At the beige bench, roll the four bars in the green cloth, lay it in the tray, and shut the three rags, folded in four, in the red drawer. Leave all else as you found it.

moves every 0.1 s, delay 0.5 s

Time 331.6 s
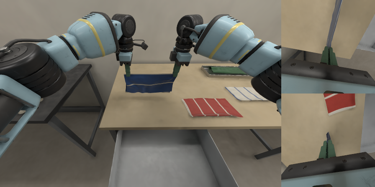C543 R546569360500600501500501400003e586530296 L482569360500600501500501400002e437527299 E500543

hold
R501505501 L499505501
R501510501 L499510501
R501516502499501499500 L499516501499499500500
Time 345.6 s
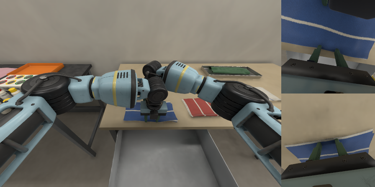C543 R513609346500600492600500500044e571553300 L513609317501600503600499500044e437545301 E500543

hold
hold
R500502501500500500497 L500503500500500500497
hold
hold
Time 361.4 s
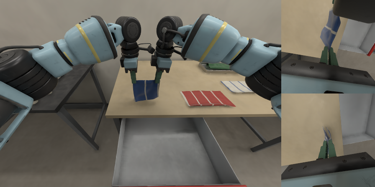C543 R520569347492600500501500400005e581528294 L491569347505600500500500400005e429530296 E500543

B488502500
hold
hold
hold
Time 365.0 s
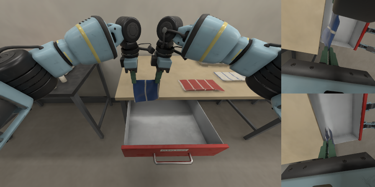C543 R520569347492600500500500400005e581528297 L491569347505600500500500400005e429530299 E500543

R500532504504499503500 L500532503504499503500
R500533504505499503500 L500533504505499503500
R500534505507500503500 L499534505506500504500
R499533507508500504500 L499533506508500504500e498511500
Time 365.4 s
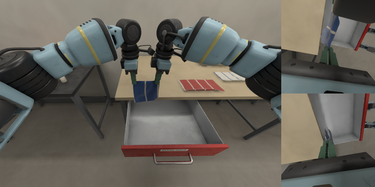C543 R520572347491600502500502400005e583531297 L491573347505600501500501400005e429532299 E500543

R499533508508500504500 L499533508508499504500e500510500
R499533508508499503500 L500533508508500503500e502512501
R500530507506499503500 L500530507506500502500
R500523506505500502500 L500523506505499502500
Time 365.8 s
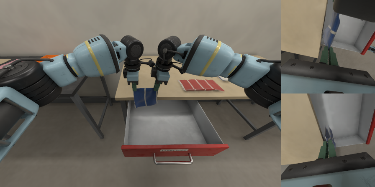C543 R520587349487599508501508400005e588539297 L491587349499600509501509400005e428539300 E500543

R500517504504500501500 L500517504
R500510503502500501500 L500511503502500501500
R500505501501500501500
L500501500501500500500
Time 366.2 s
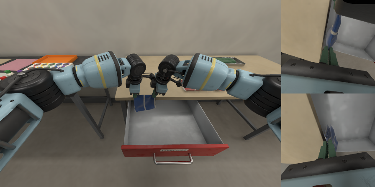C543 R520601352482596520501520402005e591547295 L490601352494598520500520402005e428544300 E500543

hold
hold
hold
hold
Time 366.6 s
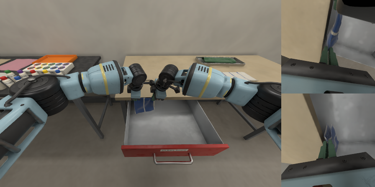C543 R520608354480595524501524403005e592550295 L490608354492597524501524403005e430547300 E500543

hold
hold
hold
hold
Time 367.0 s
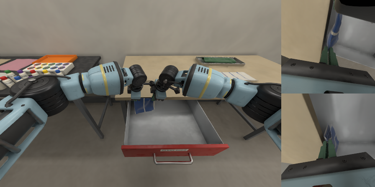C543 R520608354480595524501525403005e592550295 L490608354492597525501525403005e429547300 E500543

hold
R500502500501500500500 L500502501501500500500
R500504501503500500500 L500504501503500500500
R500507501505500500500 L500507501505500500500
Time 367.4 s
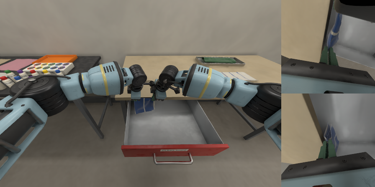C543 R520608354480595524501525403005e592550295 L490608353492597525501525403005e429547300 E500543

R500509500506500500500 L500509500506500500500
R499510496506500500500 L500510496506500500500
R500510491505500500500 L500510491505500500500
R500509485504500500500 L500510484503500500495
R500509479e510501495 L500510479502500500500
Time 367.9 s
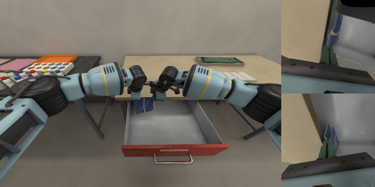C543 R520609354480594527500528404005e593551294 L490609354492596528501528404005e428548300 E500543

R500510478e508501496 L500510478
R500511480499500500500 L500511480499500500500
R500515480498500500500 L499514480498500500500
R501515480498500500500 L499515480498500500500e497505499
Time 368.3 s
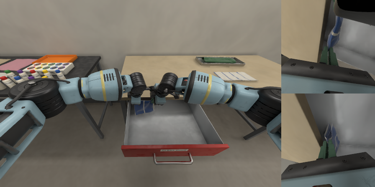C543 R520613351480592535500536407005e596553293 L490614351492593535501535407005e425550299 E500543

R501515481498500500500 L500516481497500500500
R500516482497500500500 L501516482497500500500
R500518482497500500500 L500518482497500500500
R500518482497500500500 L499518482497500500500
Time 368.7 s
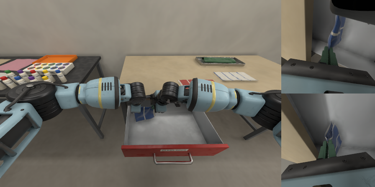C543 R519618342480592535501536407005e599555291 L490618342492593536501536407003e422553299 E500543

R500518482496500500500e501506498 L500517482496500500500
R500518482495500500500e501507498 L500518482496500500500
R500517482495500500500e501513496 L500518482495500500500
R500517482495500500500e502519493 L500518482494500500500
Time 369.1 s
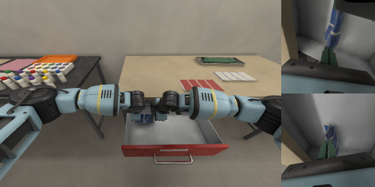C543 R520625334480593532500533405005e601559290 L490626333492594532501532405003e422556298 E500543

R500517482493500500500e501517494 L500516482493500500500
R501516482492500500500e500512496 L500516482492500500500
R500513485493500500500e499506498 L500514485493500500500
R500511488494500500500 L501511488494501500500
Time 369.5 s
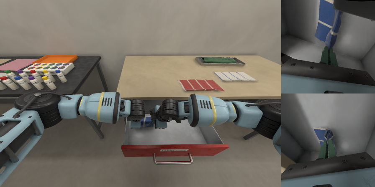C543 R520633325480595526501527404005e601564288 L490634325492596527501527404003e421561297 E500543

R500508491495500500500 L501507491496501500500
R500505495 L500504495497500500500
L500502498
hold
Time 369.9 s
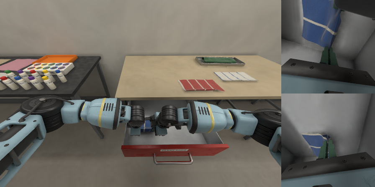C543 R520641318480597516500517401005e602569286 L490641317492598516501516401003e422565296 E500543

R500500500
hold
R500500499 L500500499
R500501497499500500500 L500500497
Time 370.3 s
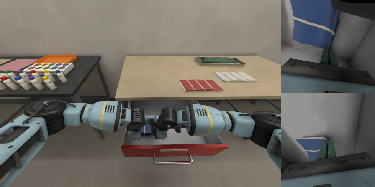C543 R520644314480597511500511401005e601571286 L490644314492599510500511401003e422567296 E500543

R501502494498500500500 L499501494499500500500
R501502490497499500500 L499502490497499500500
R500503488497499500500 L500503488497499500500
R500503491497500500500 L500502490498500500500
R500502494 L500501494
R500500497499500500500 L500501498499500500500
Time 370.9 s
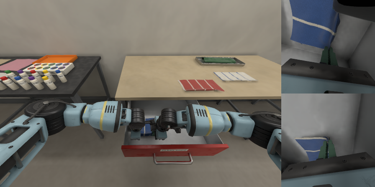C543 R520644313480598510500510401005e601571286 L491644313492599510500510401003e422568295 E500543

hold
L500500500
hold
R500500500500500500513 L500500500500500500515
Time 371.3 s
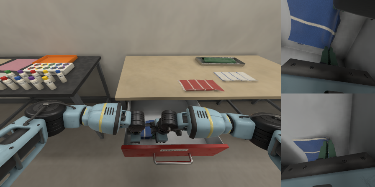C543 R520645309480598506501506400005e602572285 L490645309492599507501507400003e421569295 E500543

hold
hold
hold
hold
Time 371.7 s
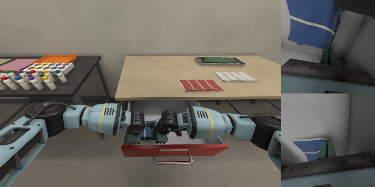C543 R520645309480598505501505400005e602572285 L490645309492599506501506400003e421569295 E500543

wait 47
R500499499499500500500 L500499498498500500500
R500498497497500500500 L500497497496500500500
R500496495494500500500 L500495495494500500500
R499492494492501500500 L500492493492500500500
R499483494492501500500 L500484494492500500500e500491503
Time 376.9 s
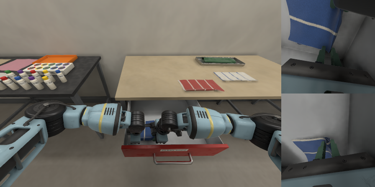C543 R520645309480598505501505400018e602572285 L490645309492599506501506400018e421569295 E500543

R500476495494500500500 L500476496493500500500
R501471498e504483504 L500472498497500500500
R500469502501500500506 L500470501501500500506
R500469505502500500500 L500469505502500501500
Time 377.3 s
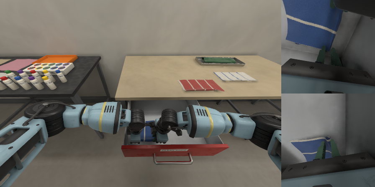C543 R520643307480598497500497400018e602571285 L491643306492600497501497400018e421568295 E500543

R500469507502500500500 L500468508502500501500
R500469510502500500500 L500469510503500500500
R500470511502500499500 L500470511
R500470512502500500500 L500470511502500500500e501479503
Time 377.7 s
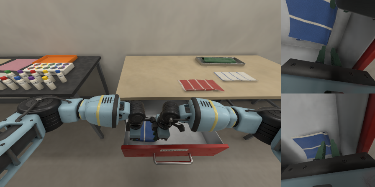C543 R520631306480598493500493400018e603564287 L490631306492599493501493400018e420562297 E500543

R500470511502499500500 L500470511502500500500
R501474509502500500500e499483503 L500474509502500500500
R500479508502500500500 L500479508502500500500
R500486506 L500486506
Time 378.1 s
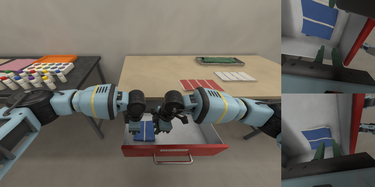C543 R520617310480598497500497400024e603558288 L490617310492600496501496400024e419555298 E500543

R500491504 L500491504
L500496502
hold
hold
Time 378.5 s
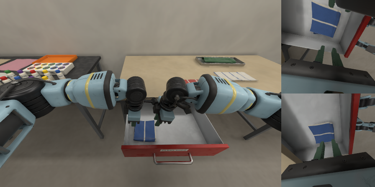C543 R520605314480598500500500400024e603551290 L490605314492600499501499400024e419547299 E500543

R500500500
R500500500500500500520 L500500500500500500520
R500499502500497500500 L501499500500497500500
R500497505501494499500 L501497500501494500500
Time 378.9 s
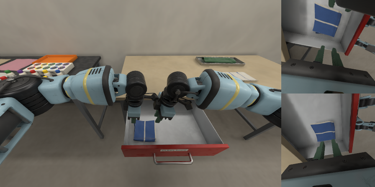C543 R520603315480598500500500400024e603550290 L490603315492600500501500400024e419546299 E500543

R501496509501491499500 L502496499501491499500
R502495512500488499500 L502495499500488498500
R502494514500485499500 L503494499500485498500
R501493516501483499500 L504494498501484498500
R501493516501483499500 L504493498501484498500
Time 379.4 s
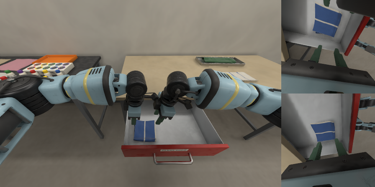C543 R520602316481598499505500400044e602550290 L491602315492600500505500400044e420546299 E500543

R501493516501484499500 L504493499500483498500
R500493515500484498500 L505493499501483498500
R499493515501483498500 L506493498501483498500e501495500
R499493515501483499500 L507493499501484498500e501494500
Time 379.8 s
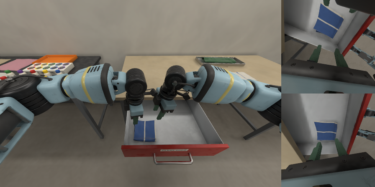C543 R521600322483598495527500404044e599548292 L492600314495600499526501404044e419545299 E500543

R499493515501484499500 L508493499501484498500
R497494515501484499500 L508494499501483498500
R497494515501483499500 L508494500502483498500
R497497514502483499500 L508496500502484499500
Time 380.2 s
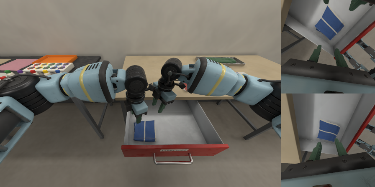C543 R521597329486599492551500414044e594546294 L494597314498600499551500414044e420544299 E500543

R496499514502483499500 L509499500502484499500
R496500513501484499500 L510500501502483499500
R495500513501484499500 L510500501501483498500
R495500513502483499500 L510500502502484498500
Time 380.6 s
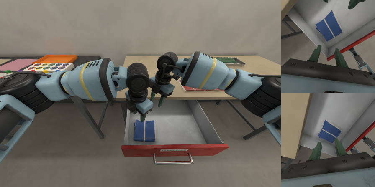C543 R520594336490599490571500430044e587545297 L498594314501600502571500430044e421543299 E500543

R494500512502483500500 L510500502502484499500e509496501
R494500511502484500500 L511500503502483499500
R494500511502484499500 L512500503502483499500
R493500511502483499500 L512501503502484500500
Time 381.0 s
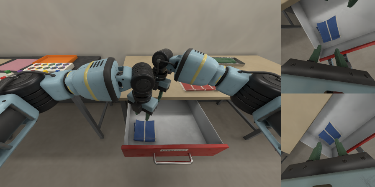C543 R518594342494599489587500450044e580544299 L502594314502600504587500450044e425543300 E500543

R493500510501483500500 L512500505502484500500
R494501508501486500500 L511499505502486499500
R495501506501489500500 L509500503502489499500
R497500504501492500500 L506500502502492500500
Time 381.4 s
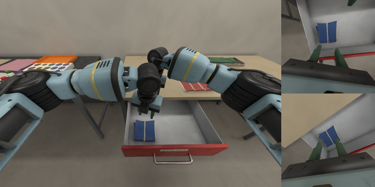C543 R515594347497600490596500474044e573543300 L507594315502600508597500474044e429543300 E500543

R498500503501495500500 L503500501501495500500
L502500501500497500500
L500500501500499500500
R500500500500500500500 L500500500
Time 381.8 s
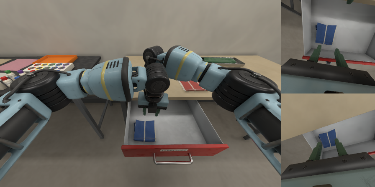C543 R513594351499600491600500496044e566543301 L512594317500599511600500495044e435543300 E500543

hold
L500500500
B501498500
B503495500
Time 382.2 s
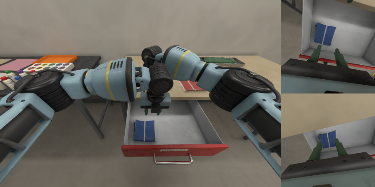C543 R512594352500600492600500500044e565542301 L513594317500599512600500501044e436542300 E500543

B505492500
B507489500
B508485500
B510482500
B511479500
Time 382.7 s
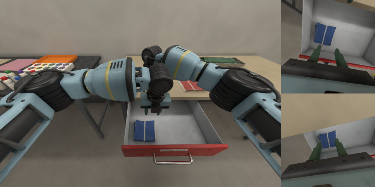C543 R512594352500600492600500500044e566542301 L513594317500599512600500501044e437542301 E500543

B513477500
B515474500
B516472501
B517470501
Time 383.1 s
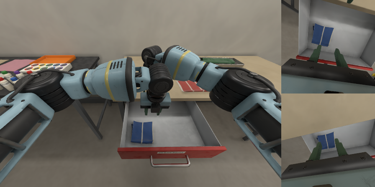C543 R512594352500600492600500500044e567542301 L513594317500599512600500501044e438542301 E500543

B518467500
B519466500
B520465500
B520463500
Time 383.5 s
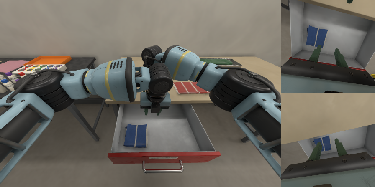C543 R512594352500600492600500500044e567542302 L513594317500599512600500501044e438542301 E500543

B521462500
B521462500
B521462500
B521462501
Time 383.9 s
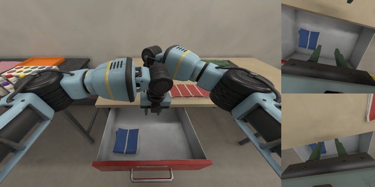C543 R512594352500600492600500500044e567542302 L512594317500599512600500501044e438542302 E500543

B521462501
B521463500
B521463500
B520465500
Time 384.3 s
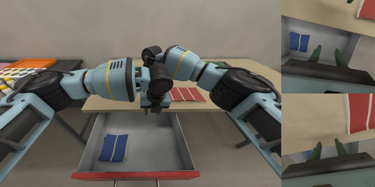C543 R512594352500600492600500500044e567542302 L512594317500599512600500501044e438542302 E500543

B519466500
B518468500
B516470501
B515472500
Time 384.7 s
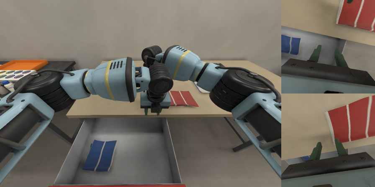C543 R512594352500600492600500500044e567542302 L512594317500599512600500501044e438542302 E500543

B514474500
B513477500
B512480500
B510483500
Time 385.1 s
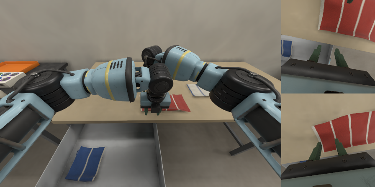C543 R512594352500600492600500500044e567542302 L512594317500599512600500501044e438542301 E500543

B508486500
B506489500
B504493500
B502496500
